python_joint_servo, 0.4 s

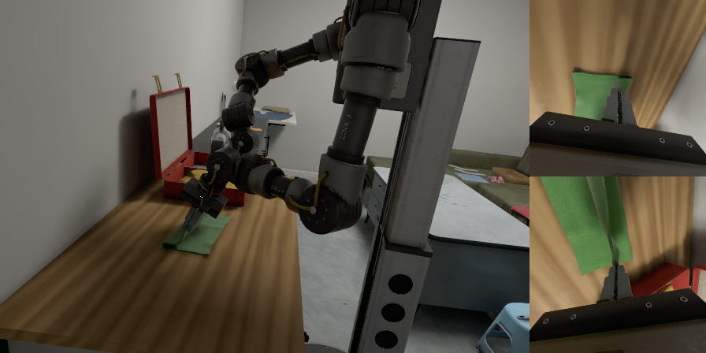R joints 69 7 -123 95 -53 -48 83, 462 -80 86, 41 1 -91, 91 3 41, 2. L joints 1 7 -35 101 31 -75 96, 460 150 79, 42 0 -91, 91 3 42, 4. Torso joints 944. Base. Camera 135 973 520, 15 -94 -31, -98 -19 10
right.servo_j([1.207, 0.127, -2.147, 1.655, -0.918, -0.833, 1.447])
right.gripper.move(0.002)
left.servo_j([0.023, 0.128, -0.610, 1.763, 0.545, -1.314, 1.675])
left.gripper.move(0.004)
torso.move(0.944)
base.move(0.000, 0.000, 0.000)

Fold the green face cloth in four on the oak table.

right.servo_j([1.109, 0.125, -2.183, 1.669, -0.863, -1.022, 1.435])
right.gripper.move(0.000)
left.servo_j([-0.052, 0.169, -0.678, 1.757, 0.582, -1.143, 1.720])
left.gripper.move(0.003)
base.move(0.000, 0.000, 0.001)
